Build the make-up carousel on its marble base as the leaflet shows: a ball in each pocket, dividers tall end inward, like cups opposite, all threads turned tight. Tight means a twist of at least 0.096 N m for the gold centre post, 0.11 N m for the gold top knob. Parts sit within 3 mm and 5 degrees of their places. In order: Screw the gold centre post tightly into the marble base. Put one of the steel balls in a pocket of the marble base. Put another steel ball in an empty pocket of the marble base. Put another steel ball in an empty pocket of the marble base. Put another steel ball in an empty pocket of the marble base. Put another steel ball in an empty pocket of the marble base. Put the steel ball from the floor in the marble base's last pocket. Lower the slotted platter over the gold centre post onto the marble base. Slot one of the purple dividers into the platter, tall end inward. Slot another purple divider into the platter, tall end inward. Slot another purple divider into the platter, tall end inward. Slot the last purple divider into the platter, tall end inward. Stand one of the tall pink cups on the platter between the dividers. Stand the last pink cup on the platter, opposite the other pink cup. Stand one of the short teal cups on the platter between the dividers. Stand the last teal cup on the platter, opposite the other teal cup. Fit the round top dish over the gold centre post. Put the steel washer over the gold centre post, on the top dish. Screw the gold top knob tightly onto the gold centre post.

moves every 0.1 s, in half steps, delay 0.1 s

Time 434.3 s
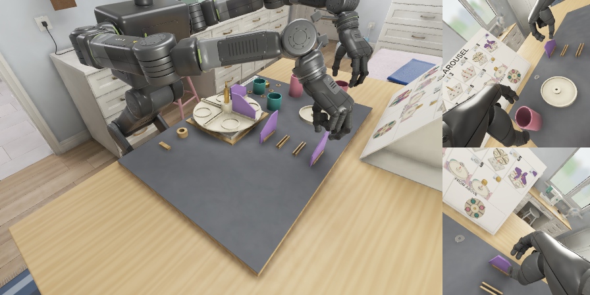C541 R561591362500600500576500435017t515531625i524564625m506563626r490540566l478540560e458553379 L595588427500600500467500594067t515494624i523412625m506412625r490460566l479461560e545538512

R491542500t500505500i500495500m500494500
R491528500t500505500i500495500
R490514502t500504500i500495500m500495500
Rt500505500i500495500m500494500
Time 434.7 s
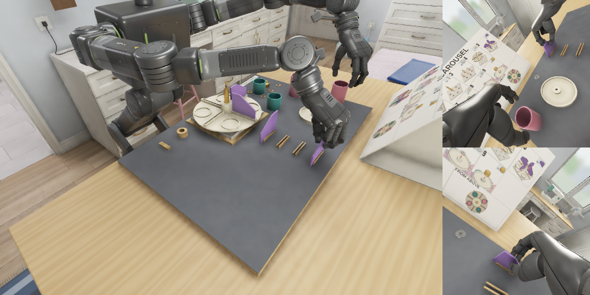C541 R561598362500600500576500435006t515536625i524559625m506557625r490540566l478540560e458557379 L595588427500600500467500594067t515494624i523412625m506412625r490460566l479461560e545538512

Ri500495500m500497500
Rt500503499i500499499m500498499
R493504501t501509496i499497498m500497497r500500498l500500499
R493502501t501514494i498495497m499494496r500500497l501500497
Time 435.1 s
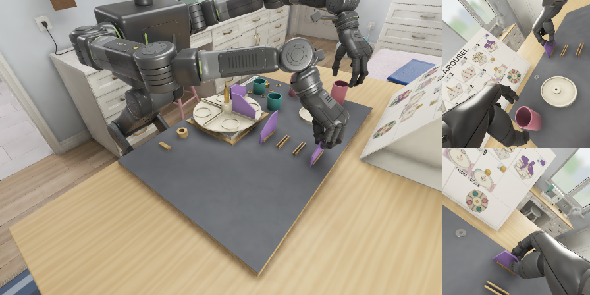C541 R560599362500600500576500435001t515538626i524554626m506554626r490540566l478540560e457557378 L595588427500600500467500594067t515494624i523412625m506412625r490460566l479461560e545538512

R493490501t501515494i498494498m499493496
R488472501r500500497
R478444509r500500497l501500498
R462426517l500500498
